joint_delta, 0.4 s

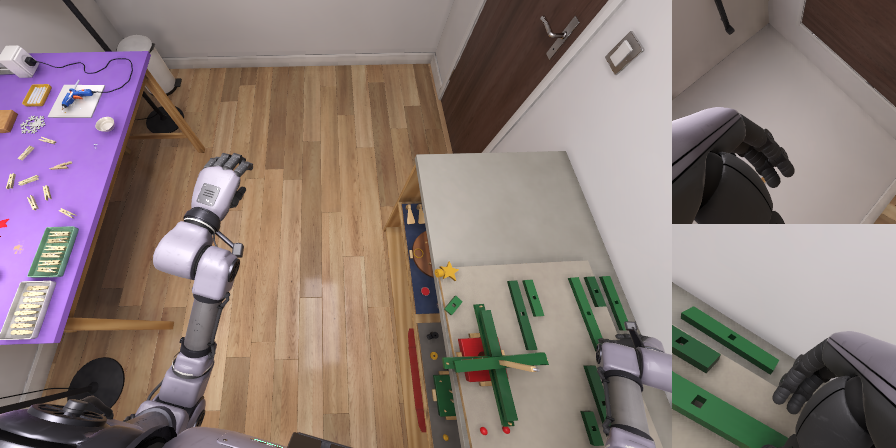R joints -4 46 59 16 -40 74, 360 -744 75, 14 4 -99, 29 -96 0, 36, tips 15 21 124, 23 72 125, 5 73 125, -11 40 66, -27 38 60. L joints -14 9 135 0 -40 0, 478 295 345, 69 8 -72, -73 12 -68, 42, tips 15 -18 124, 23 -76 125, 5 -75 125, -13 -76 122, -34 -76 109. Torso joints 645. Base. Head 13 69. Camera 215 13 882, 35 8 -93, 23 -97 0

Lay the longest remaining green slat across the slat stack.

R496501501501501501500t500501500i500499500m500500500r500500500l500500500 L497499502500500499499t500500500i500500500m500501500r500500500l500500500 B553513500
